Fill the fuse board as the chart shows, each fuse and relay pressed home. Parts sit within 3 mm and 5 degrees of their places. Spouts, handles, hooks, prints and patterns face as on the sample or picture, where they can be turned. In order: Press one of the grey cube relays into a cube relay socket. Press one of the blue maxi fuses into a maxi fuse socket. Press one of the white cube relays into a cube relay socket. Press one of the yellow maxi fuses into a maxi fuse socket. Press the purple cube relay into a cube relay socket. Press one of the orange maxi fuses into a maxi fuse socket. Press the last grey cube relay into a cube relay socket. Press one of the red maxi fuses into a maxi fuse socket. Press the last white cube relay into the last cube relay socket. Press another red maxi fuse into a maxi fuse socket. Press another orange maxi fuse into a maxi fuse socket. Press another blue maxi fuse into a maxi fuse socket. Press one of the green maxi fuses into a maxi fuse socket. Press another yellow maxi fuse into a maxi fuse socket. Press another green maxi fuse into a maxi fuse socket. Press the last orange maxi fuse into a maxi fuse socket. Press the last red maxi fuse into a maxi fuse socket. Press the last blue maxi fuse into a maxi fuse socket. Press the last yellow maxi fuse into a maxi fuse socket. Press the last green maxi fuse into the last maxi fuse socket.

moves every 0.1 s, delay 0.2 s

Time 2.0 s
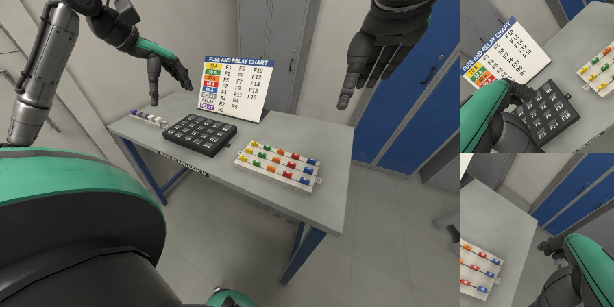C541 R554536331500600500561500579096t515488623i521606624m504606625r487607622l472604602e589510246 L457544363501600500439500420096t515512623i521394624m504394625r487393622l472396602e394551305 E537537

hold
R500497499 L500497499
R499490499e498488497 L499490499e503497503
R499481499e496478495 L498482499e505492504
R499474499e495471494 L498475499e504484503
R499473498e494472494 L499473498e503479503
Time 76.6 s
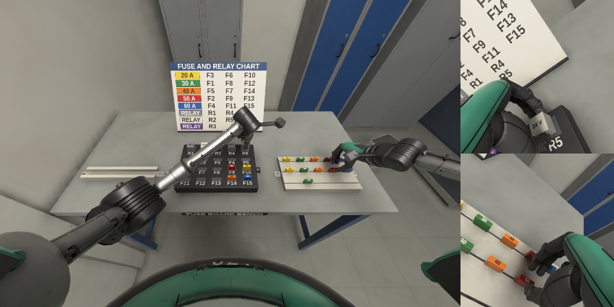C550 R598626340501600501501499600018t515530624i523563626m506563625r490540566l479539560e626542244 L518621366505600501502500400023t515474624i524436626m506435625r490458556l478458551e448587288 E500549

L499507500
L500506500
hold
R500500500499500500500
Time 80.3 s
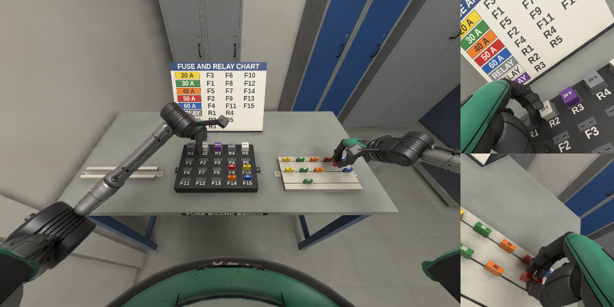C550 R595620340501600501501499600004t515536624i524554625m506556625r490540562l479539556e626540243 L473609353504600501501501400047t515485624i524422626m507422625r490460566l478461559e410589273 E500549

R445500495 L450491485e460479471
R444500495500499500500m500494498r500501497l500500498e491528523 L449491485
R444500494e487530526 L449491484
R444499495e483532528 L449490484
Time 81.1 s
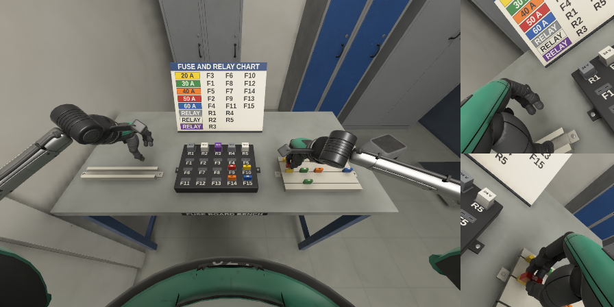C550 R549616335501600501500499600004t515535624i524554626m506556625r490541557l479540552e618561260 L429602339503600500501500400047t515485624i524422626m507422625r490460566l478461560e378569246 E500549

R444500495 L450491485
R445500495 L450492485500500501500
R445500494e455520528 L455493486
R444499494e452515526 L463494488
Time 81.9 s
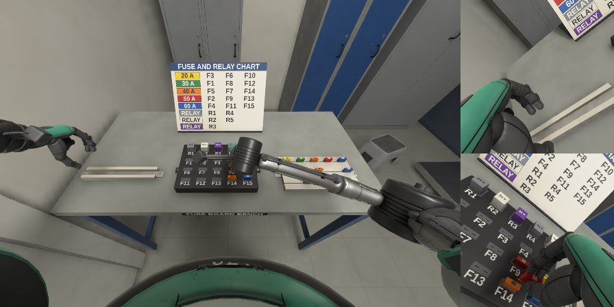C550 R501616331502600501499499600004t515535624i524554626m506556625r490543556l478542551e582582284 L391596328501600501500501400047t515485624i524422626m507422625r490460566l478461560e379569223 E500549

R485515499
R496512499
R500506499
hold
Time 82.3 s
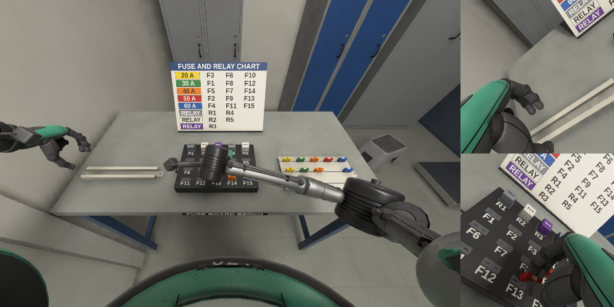C550 R487621329503600501499499600004t515535624i524554626m506556625r490543556l478542551e569585287 L388596327501600501499501400047t515485624i524422626m507422625r490460566l478461560e380569222 E500549

hold
R499501501500504501500
R499502501500507501500
R499502500500506500500
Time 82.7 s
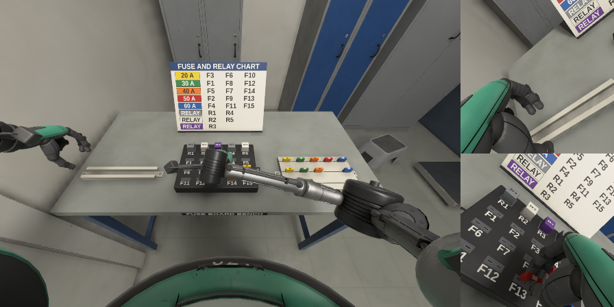C550 R487623329502600501499499600004t515535624i524554626m506556625r490543556l478542551e569586286 L388596328501600501499501400047t515485624i524422626m507422625r490460566l478461560e379569222 E500549

R500502500
R501502501
R502503501
R501506501
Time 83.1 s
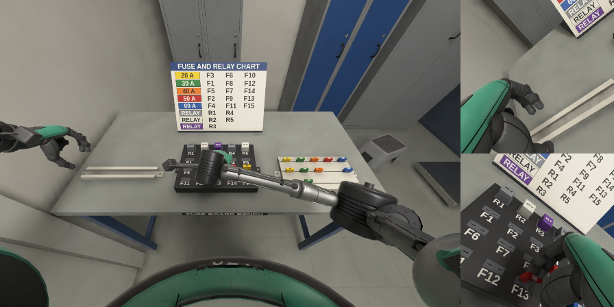C550 R487624329502600501507499600004t515535624i524554626m506556625r490543556l478542551e567587286 L388596328501600501499501400047t515485624i524422626m507422625r490460566l478461560e379569222 E500549

R500507500
R500505499
hold
hold
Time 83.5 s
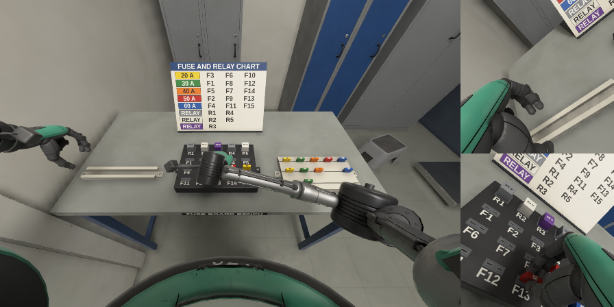C550 R487625330502600501507499600004t515536624i524554626m506556625r490543556l478542551e567587285 L388596328501600501499501400047t515485624i524422626m507422625r490460566l478461560e379569222 E500549

R500506500t503516495i498491497m500493497
R500509499t504525490i497486495m499488494r500500501l500500501
R501511499t505530486i496484493m499486492
R501514499499500500500
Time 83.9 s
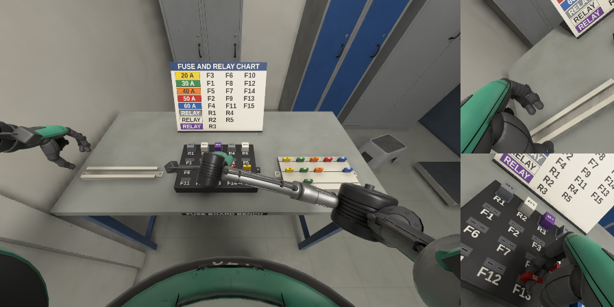C550 R487626330502600501507499600004t515536624i524554626m506555625r490543556l478542551e567588285 L388596328501600501499501400047t515485624i524422626m507422625r490460566l478461560e379569222 E500549

R501513499r500500499l501500500
Rt504530487
R500506499
R500502500
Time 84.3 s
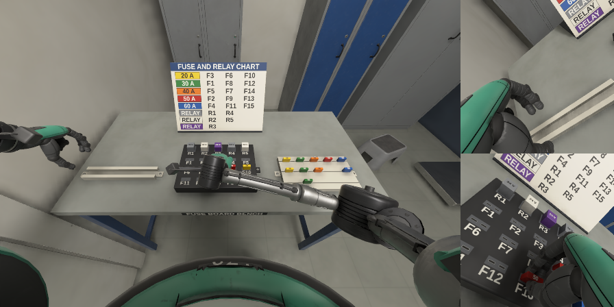C550 R487628330501600501507499600003t515536624i524553626m507554624r490543557l478542552e567588285 L388596328501600501499501400047t515485624i524422626m507422625r490460566l478461560e379569223 E500549

R499499500e500497503
R499497500
hold
hold
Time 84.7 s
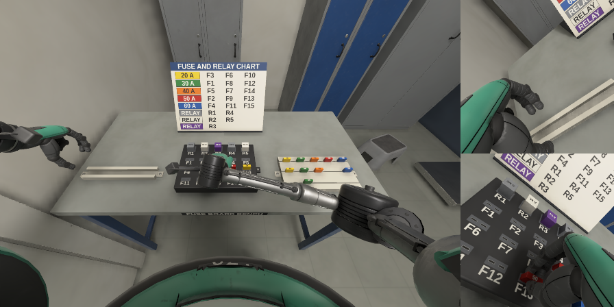C550 R487628330502600500507499600003t515536624i524553626m507555624r490543556l478542551e568588285 L388596328501600501499501400047t515485624i524422626m507422625r490460566l478461560e379569222 E500549

Rt502516495i498492497m499493497
R499499500t500499500i500499500m500499500
Ri500501500m500501500
R500497500t500499500i500502500m500502500
R501491500t500499499i500502499m500502499
R505485500t500498499i500503499m500503499
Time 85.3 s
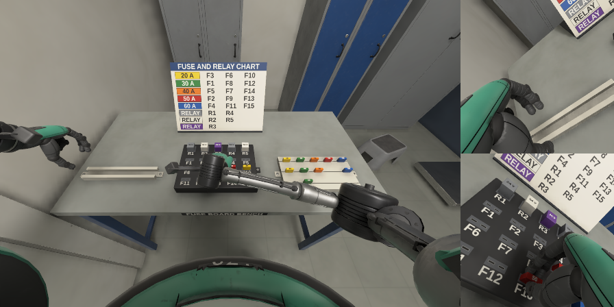C550 R487627330502600501507499600006t515534625i525554626m508556625r490543556l478542551e567587285 L388596328501600501499501400047t515485624i524422626m507422625r490460566l478461560e379569222 E500549

R517483502t500494500i499509500m500506500r500500503l500498502
R531485503t500496500i499508500r500499504l501498503
R543491505t500499501m499504501r500498507l501498506
R550497505500499500500l500499505e546488487
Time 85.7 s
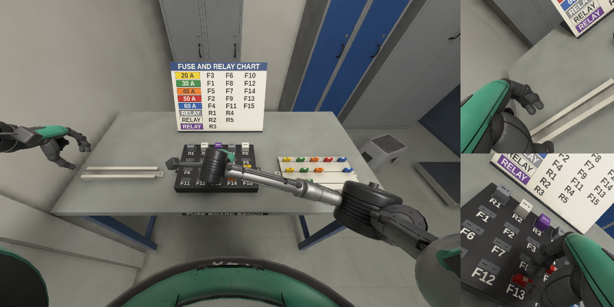C550 R490622330502600501507499600013t515531624i525558625m508559624r490543556l478541552e570586286 L388596328501600501499501400047t515485624i524422626m507422625r490460566l478461560e380569222 E500549

R552500506r499501503e548485484
R552500506500499500500r500500502l500500502e546483480
R552500505r500500502l500500502e544482477
R552500505e541478476
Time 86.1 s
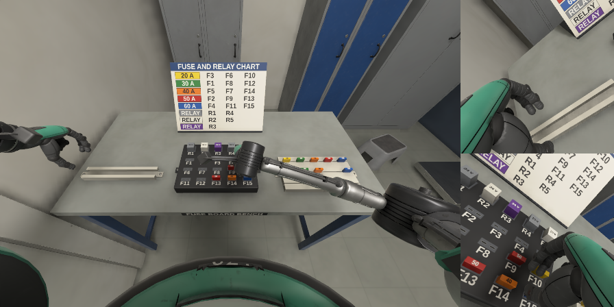C550 R510620332501600501506499600019t515530625i524564625m507563625r490541563l478539558e589582280 L388596328501600501499501400047t515485624i524422626m507422625r490460566l478461560e379569222 E500549

R552501506500499500500
R552500506r500499501
R552501506l501500500
R552501506
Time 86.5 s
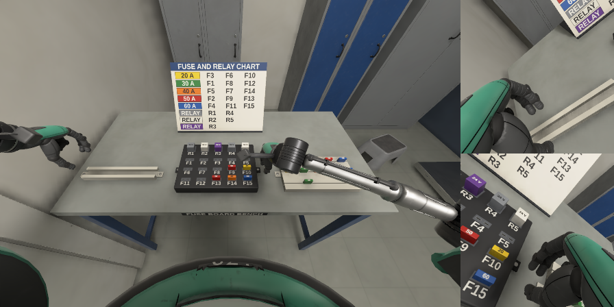C550 R533620335501600501504499600018t515530625i524564625m507563625r490541565l478539559e607572269 L388596328501600501499501400047t515485624i524422626m507422625r490460566l478461560e379569222 E500549

R553501506500499500500
R552502506
R552503506
R551506505500499500500
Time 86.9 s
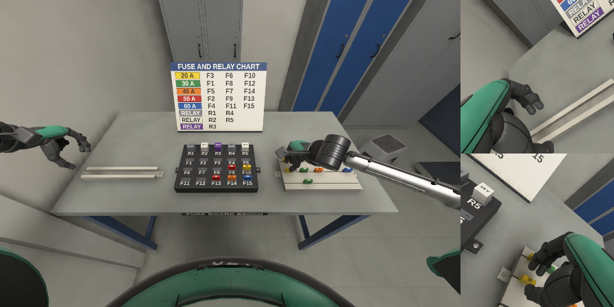C550 R555620337501600501503499600018t515530625i524564625m507563625r490540566l479539559e619560257 L388596328501600501499501400047t515485624i524422626m507422625r490460566l478461560e379569222 E500549

R544509505
R535512504
R525511503
R516507502500499499500
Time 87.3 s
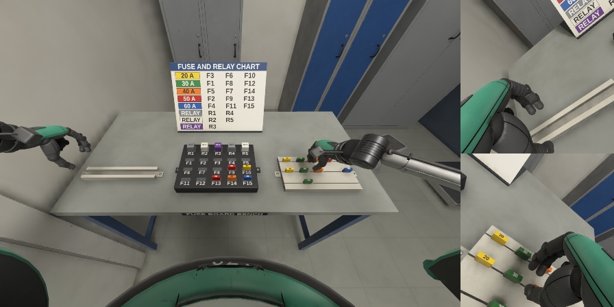C550 R577623339501600501502499600018t515530625i524564625m507563625r490540566l479539559e624549249 L388596328501600501499501400047t515485624i524422626m507422625r490460566l478461560e379569222 E500549

R507503501
R502501500500500500500
hold
hold
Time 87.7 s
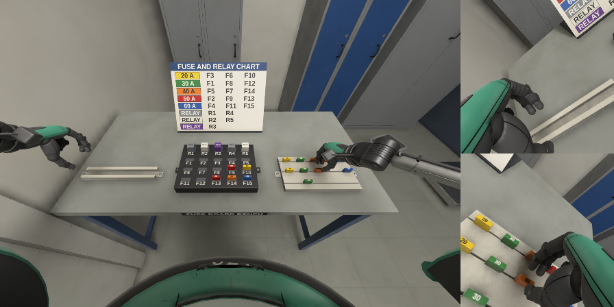C550 R584626340502600501501499600018t515530625i524564625m507563625r490540566l479539559e625548247 L388596328501600501499501400047t515485624i524422626m507422625r490460566l478461560e379569222 E500549

R500504500
R500509500
R500511500
R500510500t500504500i500498500m500497500
R500508500t500506500i500496500m500495500
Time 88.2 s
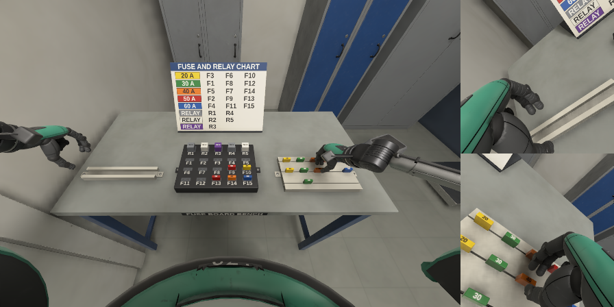C550 R585628340501600501501499600018t515530625i524564625m507563625r490540566l479539559e625549248 L388596328501600501499501400047t515485624i524422626m507422625r490460566l478461560e379569222 E500549

R500505500t500506500i500496500m500495500
R500503500t500506500i500496500m500495500
Rt500506500i500496500m500495500
R500501499t500501499i500495500m500499500
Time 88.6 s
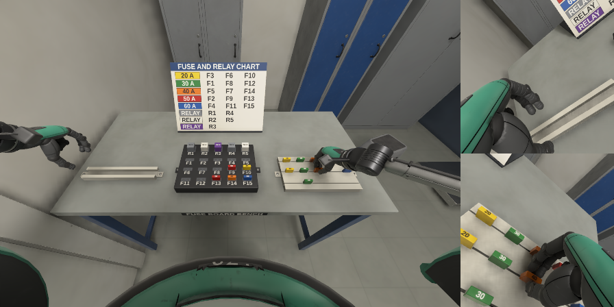C550 R585632340502600501501499600010t515535625i524561625m507559625r490540566l479539559e624550248 L388596328501600501499501400047t515485624i524422626m507422625r490460566l478461560e379569222 E500549

R500500499i500495500
R500496500t500506499i500499500m499497499
R500489500t501513497i499499499m499495498r500500499l500500499
R500477500t502517495i499497498m499493497r500500497l500500497
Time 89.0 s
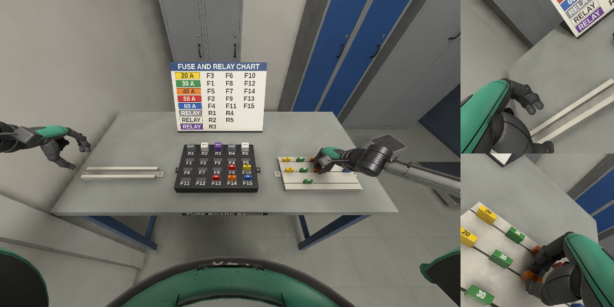C550 R585632340502600501501499600007t515535625i524557626m507558626r490540566l479539559e624550248 L388596328501600501499501400047t515485624i524422626m507422625r490460566l478461560e379569222 E500549

R498469500t502517494i498494497m500492496
R485469503i499492497r500500497
R470474505t501515495m500491496r500500497l501501498
R457484507l501501498e492519521
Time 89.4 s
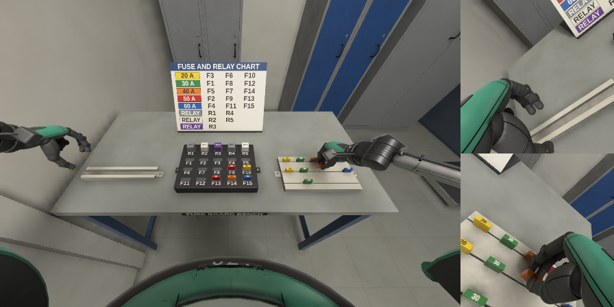C550 R584623340502600501501499600004t515539625i524559626m506557626r490540563l479539557e625546247 L388596328501600501499501400047t515485624i524422626m507422625r490460566l478461560e379569222 E500549

R450495508r500500497l501501498e487527528
R447499509r500500497l500500498
R448499509
R449500509500499499500r500501498l500500498
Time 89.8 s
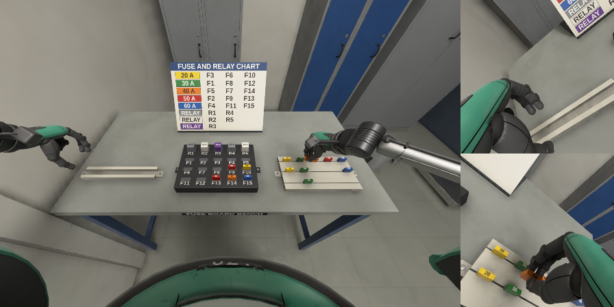C550 R567616343501600501501499600004t515538625i524558625m507557626r490540560l479540555e622553255 L388596328501600501499501400047t515485624i524422626m507422625r490460566l478461560e379569222 E500549

R448500509
R447499508
R448499508r499501499l500501499e465519531
R449500508e463515530
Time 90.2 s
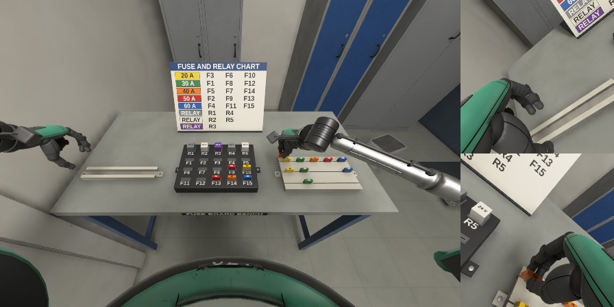C550 R545616347502600500500500600004t515538625i524558625m507557626r490541558l479540552e611567269 L388596328501600501499501400047t515485624i524422626m507422625r490460566l478461560e379569222 E500549

R450501508e462514527
R460508506r500501499l500501499e468513519
R473514505e478510510
R487515502
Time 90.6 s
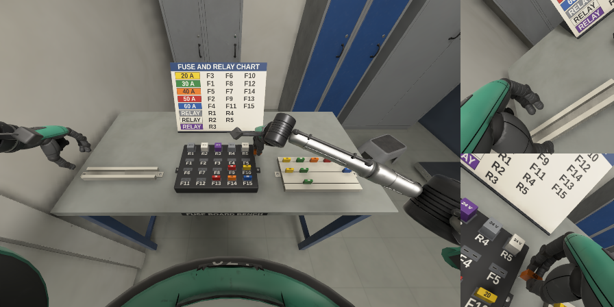C550 R523617351502600500501500600004t515538625i524558625m507557626r490542557l478541552e595575282 L388596328500600501499501400047t515485624i524422626m507422625r490460566l478461560e379569222 E500549

R497512500
R500506500
hold
hold
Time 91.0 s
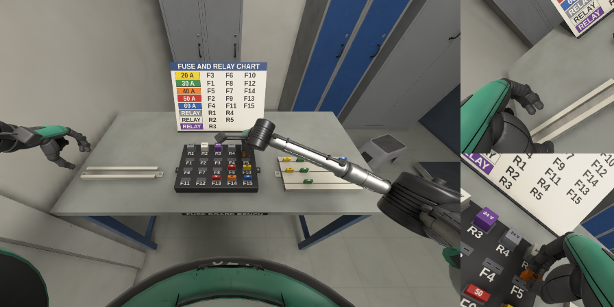C550 R515622352502600500500500600004t515538625i524558625m507557626r490542556l478542551e588578284 L388596328501600501499501400047t515485624i524422626m507422625r490460566l478461560e379569222 E500549

hold
R501500500
hold
R502500500
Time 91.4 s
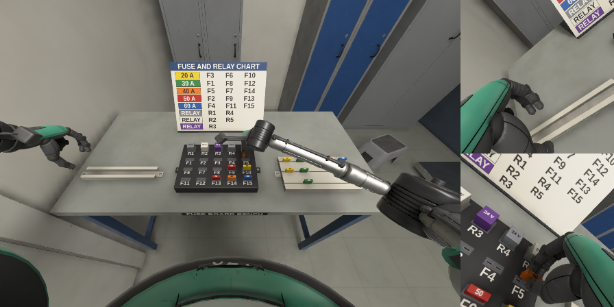C550 R515623352502600501500499600004t515538625i524558625m507557626r490542556l478542551e588578284 L388596328501600501499501400047t515485624i524422626m507422625r490460566l478461560e379569222 E500549

hold
hold
hold
R498501498501499499500
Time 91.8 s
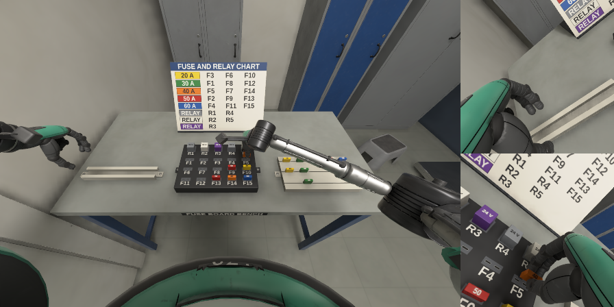C550 R516623352502600501500499600004t515538625i524558625m507557626r490542556l478542551e589578284 L388596328501600501499501400047t515485624i524422626m507422625r490460566l478461560e379569222 E500549

R497502497501498498500
R498502497
R500502499500499499500
R501503501
R502504502
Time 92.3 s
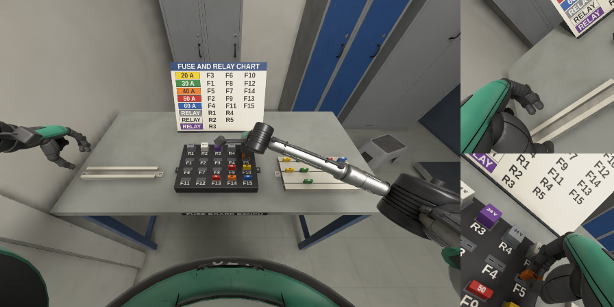C550 R515623351504600502499498600004t515538625i524558625m507557626r490542556l478542551e588578284 L388596328501600501499501400047t515485624i524422626m507422625r490460566l478461560e379569222 E500549

R501505501
R500507500
R500506499
hold
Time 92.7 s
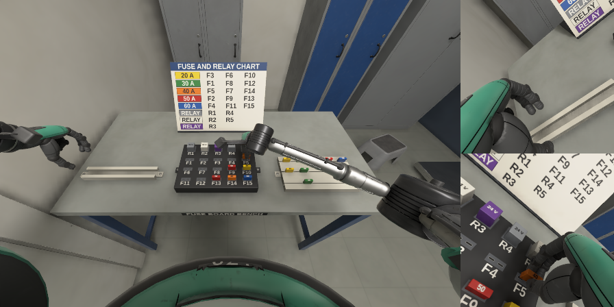C550 R515625352505600502498498600004t515538625i524558625m507557626r490542556l478542551e588578284 L388596328501600501499501400047t515485624i524422626m507422625r490460566l478461560e379569222 E500549

hold
R500506500t501518494i498491497m498490496r500501500
R501510499t502527488i497486495m498486493l500499501
R501513499t503532484i496484493m498483491
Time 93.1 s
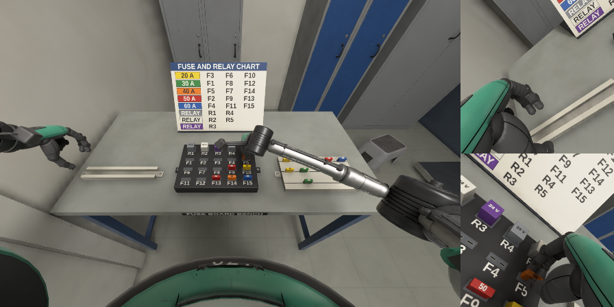C550 R515626352504600502498498600004t515538625i524558625m507557626r490542556l478542551e588579284 L388596328501600501499501400047t515485624i524422626m507422625r490460566l478461560e379569223 E500549

R501515499t504533484
R501513500l501501499
Rt505534484i498486494m501484492
R502507500
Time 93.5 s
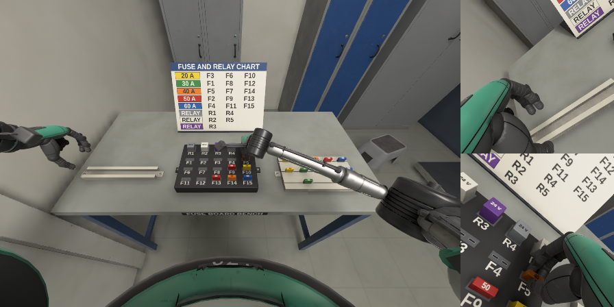C550 R515628352504600503498497600003t514539625i523556625m504556625r490543556l478541552e588580283 L388596328501600501499501400047t515485624i524422626m507422625r490460566l478461560e380569223 E500549

R502503500
R501500500
R501499501
R501498501
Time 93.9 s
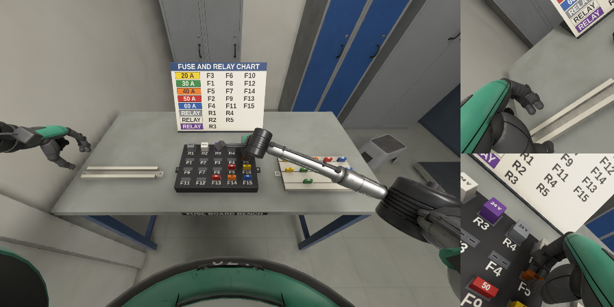C550 R515628352504600502498498600003t514539625i523557625m505556626r490543556l478542551e588580283 L388596328501600501499501400047t515485624i524422626m507422625r490460566l478461560e379569223 E500549

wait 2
R501499501t503526489i499489496m500487494
R501500500t501509497i500496499m500496498
Rt500499500i500501500m500501500
R501498500i499501500m499501500
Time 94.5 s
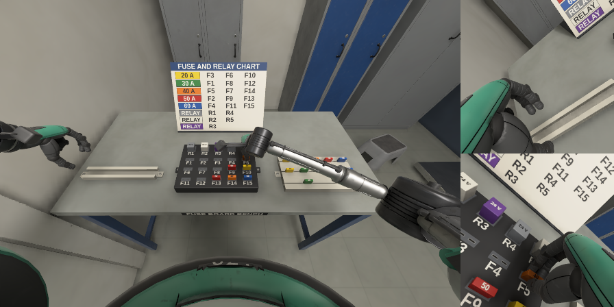C550 R515627351505600502498498600003t514539625i523557625m506557626r490543556l478542551e588580283 L388596328501600501499501400047t515485624i524422626m507422625r490460566l478461560e379569222 E500549

R502491500t500499500i499502500m500502500
R505485500t500498500i499502500m500502500
R517483498t500494499i500505499m500505499r500499501l500499501e516489497
R530485496t500493499i501506500r500500503e526486490
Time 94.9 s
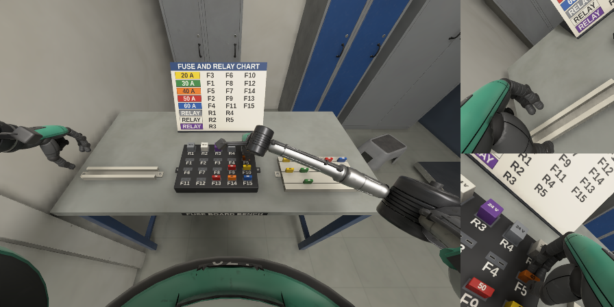C550 R516625351505600502498498600008t514536625i523559625m505559626r490543556l478542551e588579283 L388596328501600501499501400047t515485624i524422626m507422625r490460566l478461560e379569222 E500549

R542491495i501503500m501503499r500498506l501498505e533486482
R549497494t500498500r500499503l500499503e536485476
R552501493499501501500r500497504l500498506e537482472
R552500494r500499505l500499504e534479471
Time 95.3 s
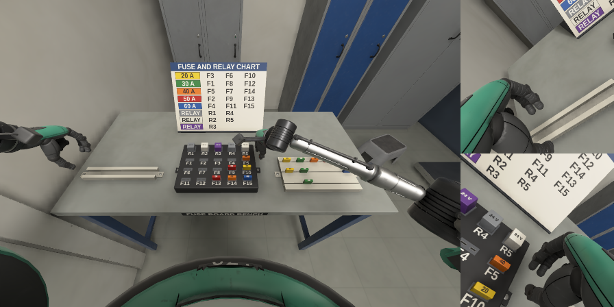C550 R530620350505600502498498600019t514530624i523564625m506563625r490542560l479540554e598574279 L388596328501600501499501400047t515485624i524422626m507422625r490460566l478461560e380569222 E500549

R551500494l501499504e531477471
R552499495r500500502e528474471
R552501494r500500501
R552500494500501501500
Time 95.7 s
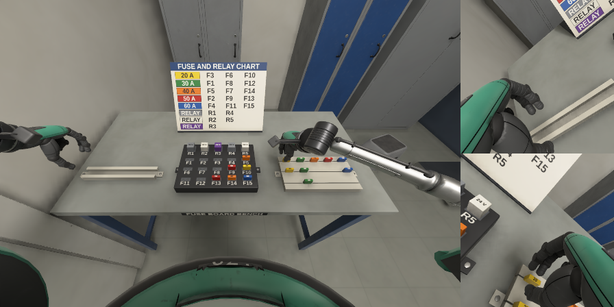C550 R552620347504600501499499600019t514530625i523564625m506563625r490540565l479539559e613565266 L388596328501600501499501400047t515485624i524422626m507422625r490460566l478461560e379569222 E500549

R552501494
R552501495
R552502495
R552502494
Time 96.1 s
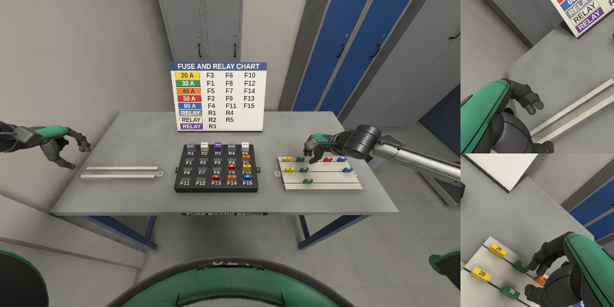C550 R575620344503600501500499600019t514530625i523564625m506563625r490540566l479539559e622553254 L388596328501600501499501400047t515485624i524422626m507422625r490460566l478461560e379569222 E500549

R552503494500501501500
R550506494
R544509495
R536511496
